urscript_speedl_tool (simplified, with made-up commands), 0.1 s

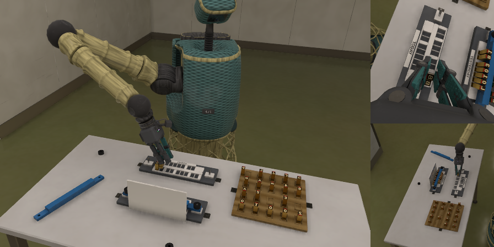R -63 744 1055, 41 90 -12, -26 -1 -97, 18. Base. Camera 1703, 1 49 87, 100 -2 0

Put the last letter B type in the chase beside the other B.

speedl(in_tool([-0.011, 0.003, 0.021, 0.00, 0.00, 0.00]), a=5)
rq_move(255)
set_base([0.000, 0.000, 0.00])
